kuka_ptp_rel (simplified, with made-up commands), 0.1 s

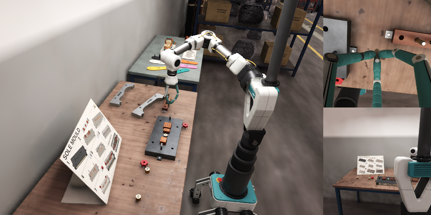R joints 124 51 -121 104 -76 78 -15, 508 -218 100, 0 -1 -100, -49 -87 1, 6, tips 0 -10 199, 8 4 199, -9 5 199. Torso joints 283. Base. Camera 527 1079 900, 2 -84 -55, -100 -6 7

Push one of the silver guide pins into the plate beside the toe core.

PTP_REL {A1 -0.43, A2 -2.41, A3 0.78, A4 1.05, A5 0.44, A6 -0.75, A7 0.49}
GRIP(0.0)
